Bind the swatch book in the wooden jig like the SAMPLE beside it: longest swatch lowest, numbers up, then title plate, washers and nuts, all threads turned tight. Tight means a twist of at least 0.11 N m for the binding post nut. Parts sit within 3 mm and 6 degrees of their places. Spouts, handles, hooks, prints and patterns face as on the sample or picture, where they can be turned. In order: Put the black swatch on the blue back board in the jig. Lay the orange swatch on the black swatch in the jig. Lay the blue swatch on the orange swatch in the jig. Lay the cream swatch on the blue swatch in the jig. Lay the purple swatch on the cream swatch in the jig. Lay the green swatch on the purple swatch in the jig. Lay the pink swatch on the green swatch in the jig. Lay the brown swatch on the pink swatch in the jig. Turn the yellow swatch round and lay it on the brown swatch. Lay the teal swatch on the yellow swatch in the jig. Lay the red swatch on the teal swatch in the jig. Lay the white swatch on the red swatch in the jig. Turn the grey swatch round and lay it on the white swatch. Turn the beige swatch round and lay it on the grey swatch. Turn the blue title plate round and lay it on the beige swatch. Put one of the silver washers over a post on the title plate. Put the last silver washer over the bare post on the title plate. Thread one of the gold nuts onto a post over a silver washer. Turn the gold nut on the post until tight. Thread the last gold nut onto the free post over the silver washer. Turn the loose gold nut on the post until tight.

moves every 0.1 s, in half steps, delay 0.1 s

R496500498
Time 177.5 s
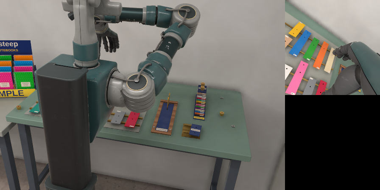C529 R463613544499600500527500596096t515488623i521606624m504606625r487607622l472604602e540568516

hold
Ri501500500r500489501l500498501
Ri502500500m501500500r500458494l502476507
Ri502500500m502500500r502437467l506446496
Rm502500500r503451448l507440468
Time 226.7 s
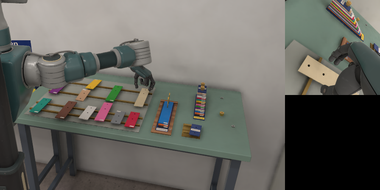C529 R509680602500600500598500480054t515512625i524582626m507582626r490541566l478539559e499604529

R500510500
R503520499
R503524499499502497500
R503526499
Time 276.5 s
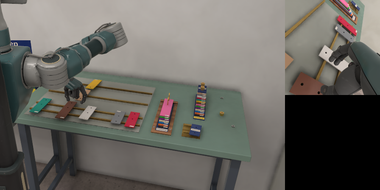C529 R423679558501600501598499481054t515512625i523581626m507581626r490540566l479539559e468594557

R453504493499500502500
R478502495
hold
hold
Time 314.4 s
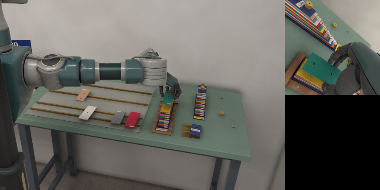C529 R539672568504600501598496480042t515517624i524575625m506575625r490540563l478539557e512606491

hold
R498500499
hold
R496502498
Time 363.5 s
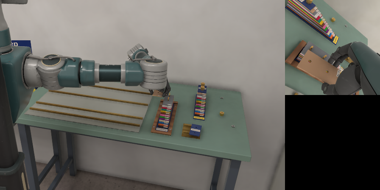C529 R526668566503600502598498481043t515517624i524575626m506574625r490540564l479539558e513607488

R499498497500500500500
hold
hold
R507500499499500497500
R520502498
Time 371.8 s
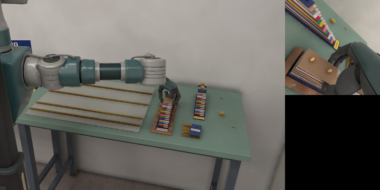C529 R539678566506600493597492479045t515515624i524575626m506575625r490540564l479539558e512607493

Rt500498500i500503500m500503500
Rt500495500i500506500m500505500
Rt500497500r500500501l500500501
Rt500499500i500503500
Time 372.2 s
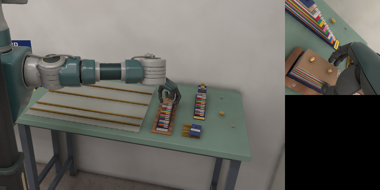C529 R539678566507600493597492479054t515511624i524581626m506580625r490540564l479539558e512607493

Rr500500501
Rr500500501
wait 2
R499494497e501490503
R499480497e500476504
R496464498e498464504
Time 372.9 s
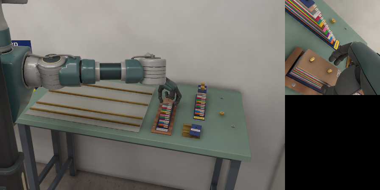C529 R539676565507600493597492479055t515512624i524582626m506581625r490540566l479539559e512605493

R496454498e500452504
R498448499e498448504
R498450499e499452502
R497462497e499460502
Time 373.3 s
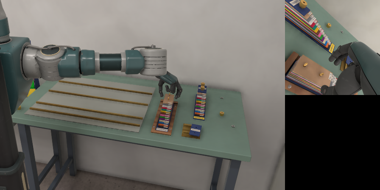C529 R539667566507600494597492479055t515512624i524582626m506581625r490540566l479539559e512594494

R497476497e499476502
hold
hold
hold
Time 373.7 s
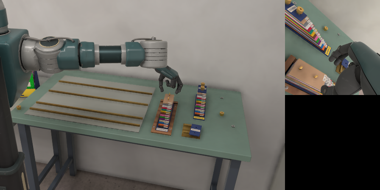C529 R539663566507600493597492479055t515512624i524582626m506581625r490540566l479539559e512591494

hold
B500499501
B499496503
B497490507
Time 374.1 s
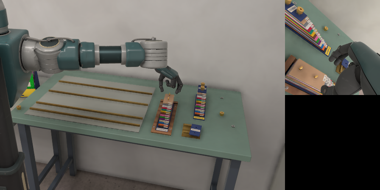C529 R539663566507600493597492479055t515512624i524582626m506581625r490540566l479539559e513591494

B495483511
R502500496 B493476515
B491470519
B490465523
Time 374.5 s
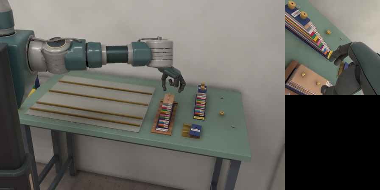C529 R545663569507600494598492483055t515512624i524582626m506581625r490540566l479539559e521591496

B489461526
B488458528
B488456529
B488455530
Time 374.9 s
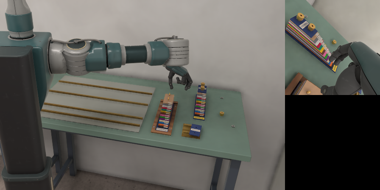C529 R554663577507600494599492491055t515512624i524582626m506581625r490540566l479539559e536591502

B488456529
B488457528
B489460526
B490464524
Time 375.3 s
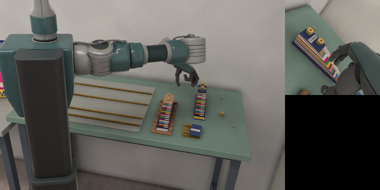C529 R563663586508600495600492500055t515512624i524582626m506581625r490540566l479539559e552591510

B492469521
B493474517
B494481513
B496488508
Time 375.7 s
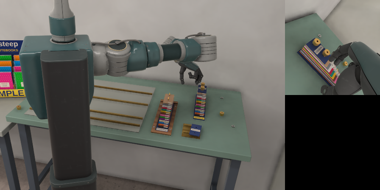C529 R568663592508600495600492506055t515512624i524582626m506581625r490540566l479539559e561591515

B498495504
hold
hold
hold
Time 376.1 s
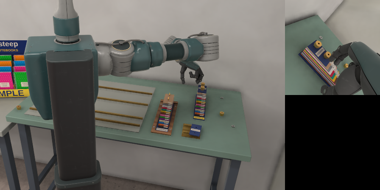C529 R568663592508600496599492506055t515512624i524582626m506581625r490540566l479539559e562591516

hold
R500500489500514500500
R497498477501530498500
R495498465503548499500
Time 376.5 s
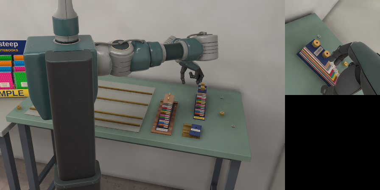C529 R568663590508600495600492495055t515512624i524582626m506581625r490540566l479539559e561591517

R496500455503562499500
R495502450501570498500
R496502448501572498500
R498500449501572498500
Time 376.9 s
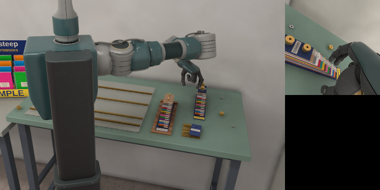C529 R568664580506600493585491448055t515512624i524582626m506581625r490540566l479539559e560591520

R498500449501572498500
R496500448501572498500
R495500450503572497500
R497502451503574497500
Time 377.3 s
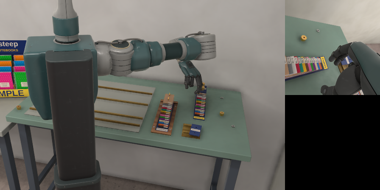C529 R567664570504600493545491411055t515512624i524582626m506581625r490540566l479539559e560592518

R498502449503574499500
R498500449501572498500
R498500449501572498500
R496502448503572499500
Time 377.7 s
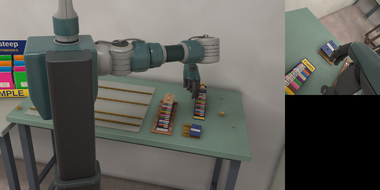C529 R567665559502600493491493401055t515512624i524582626m506581625r490540566l479539559e563593512

R497502446503572499500
R497502446503572499500e515510435
R498502445503572499500e515516426
R497502446503572499500e511522418
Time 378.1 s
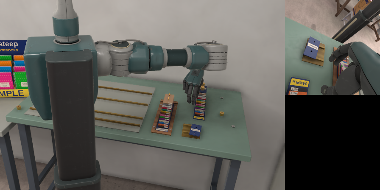C529 R567666548500600495441496420055t515512624i524582626m506581625r490540566l479539559e567595496

R497502446503572499500e508522412
R497504446503572499500e502524409
R497502446501572498500
R496502448501572498500
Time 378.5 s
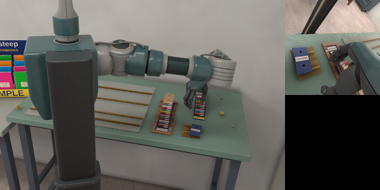C529 R567666537499600497407498463055t515512624i524582626m506581625r490540566l479539559e568600475

R496504448503572499500e481522398
R497506451503572499500e473524397
R497514457503568499500e469518406
R495534465501550498500e474516434
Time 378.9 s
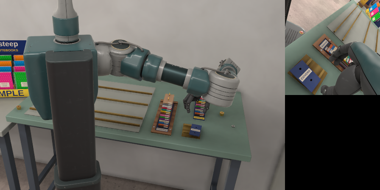C529 R566668527499600500401499516055t515512624i524582626m506581625r490540566l479539559e562604453

R496552474501530498500e481522463
R498552490501514498500
R498542499500504500500
R497524501
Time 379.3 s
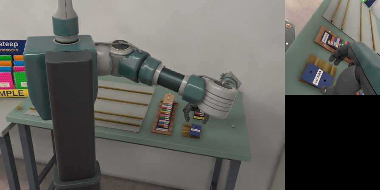C529 R566679523500600500404500530055t515512624i524582626m506581625r490540566l479539559e560608448

hold
hold
hold
hold
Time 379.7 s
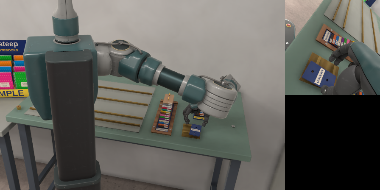C529 R566680523500600500404500529055t515512624i524582626m506581625r490540566l479539559e560608448

hold
R497500503
R496500505
hold
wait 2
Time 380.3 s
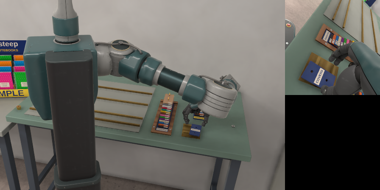C529 R566680523500600500404500529055t515512624i524582626m506581625r490540566l479539559e560608449

R502510496500502500500
R506520496501502503500
R506524496
R503524499
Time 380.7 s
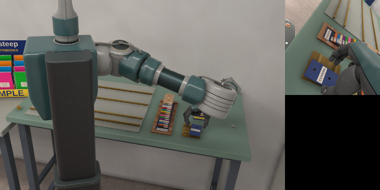C529 R567683523499600500405498530055t515512624i524582626m506581625r490540566l479539559e560609449

R500522500
R497518501500500500500e499514506
R497510501
hold
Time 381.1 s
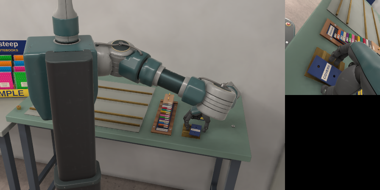C529 R568687523498600500405498530055t515512624i524582626m506581625r490540566l479539559e560611450

hold
Rt500503500i500497500m500497500
Rt500505500i500495500m500495500
Rt500505500i500495500m500495500
Rt500504500i500495500m500495500
Rt500504500i500494500m500495500
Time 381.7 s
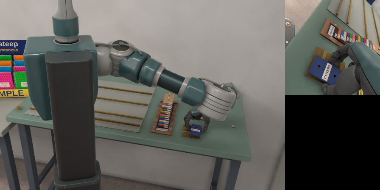C529 R568687523498600500405498530045t515516624i524577626m506576625r490540566l479539559e560611450

Rt500504500i500494500m500495500
Rt500501500i500498500m500499500
Rt501504499i500499499m500499499r500501499l500500499
Rr500500498l500500498
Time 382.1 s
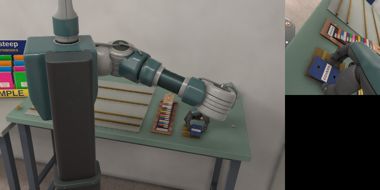C529 R568687523498600500405498530042t515516625i524573626m506574626r490540566l479539559e560611450

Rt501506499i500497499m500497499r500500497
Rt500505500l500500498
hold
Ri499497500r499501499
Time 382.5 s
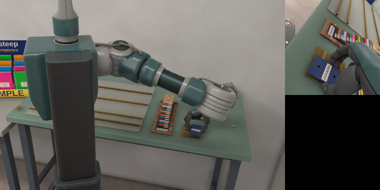C529 R568687523498600500405498530042t515517624i524573625m507573625r491540563l478539557e560611450

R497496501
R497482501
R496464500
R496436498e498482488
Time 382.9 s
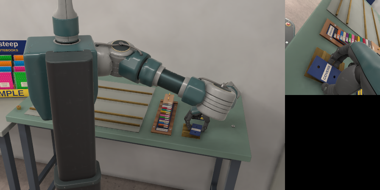C529 R567684523498600501405498530042t515516624i524573626m507573625r490541562l478539556e560609449

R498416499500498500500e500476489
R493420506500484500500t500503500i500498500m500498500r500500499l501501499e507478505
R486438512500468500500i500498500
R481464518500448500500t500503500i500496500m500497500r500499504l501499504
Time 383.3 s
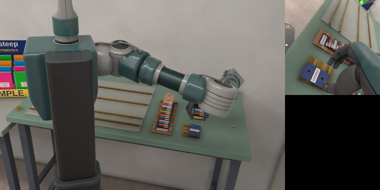C529 R567669523498600501403498522033t515522624i523570625m506570625r490541562l479540556e561605449

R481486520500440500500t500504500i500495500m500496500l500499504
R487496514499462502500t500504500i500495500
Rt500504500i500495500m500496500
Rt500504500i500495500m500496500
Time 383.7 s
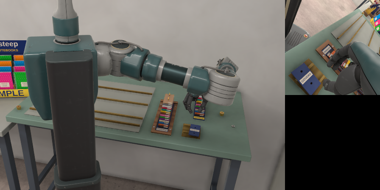C529 R564666526497600500400497491024t515526624i523564625m506566625r490540566l478539559e564602457

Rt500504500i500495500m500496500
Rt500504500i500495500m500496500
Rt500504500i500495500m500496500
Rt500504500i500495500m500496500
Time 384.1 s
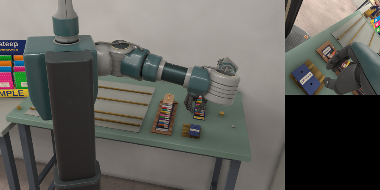C529 R564666526497600500400497491014t515531624i523558626m506561625r490540566l478539559e564602457

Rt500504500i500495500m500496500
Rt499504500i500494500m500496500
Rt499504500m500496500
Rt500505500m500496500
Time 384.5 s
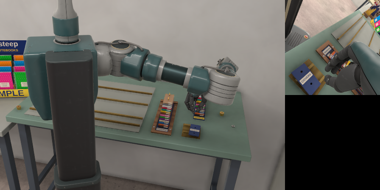C529 R564666526497600500400497491003t515536624i524552626m506556625r490540566l478539559e564602457

R498502499t500498500i500509500m500505500
R499510497500508500500t500491500i500514500m500511500
R500518496501516498500t500485500i500517500m500516500
R503522493499518497500t500482500i500514499m500517500
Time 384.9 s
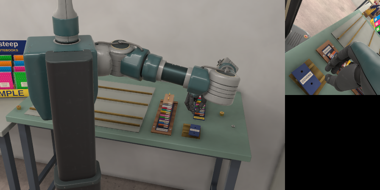C529 R564668526498600500400498497019t515530624i523563626m506565625r490540566l478539559e564602456

R503524493498520499500t500483500i500518500m500516501
R503526493500522500500m500511500
R503528493501522498500e492514483
R503526493499522497500e491518485
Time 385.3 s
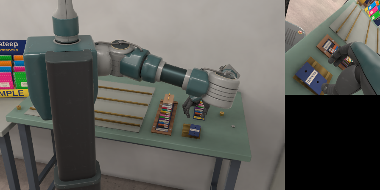C529 R566674524499600500401499512052t515513624i523581626m507581625r490540566l478539559e562604452

R501526494499520497500e491516485
R501522494501518498500e494508489
R501518494501516498500e495508491
R501510498e499502497
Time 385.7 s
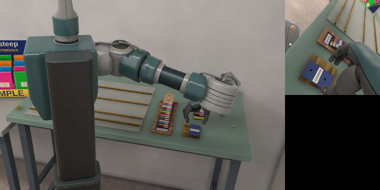C529 R566678522500600500403500525054t515512624i523581626m507581625r490540566l478539559e560606449

R497502501500502500500e501502503
R497498501
hold
R497504501
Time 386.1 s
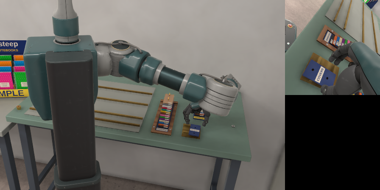C529 R567679522500600500404500527054t515512624i523581626m507581625r490540566l478539559e560606449

R497514501
R497522501499500502500
R497526501
R497528503501500503500
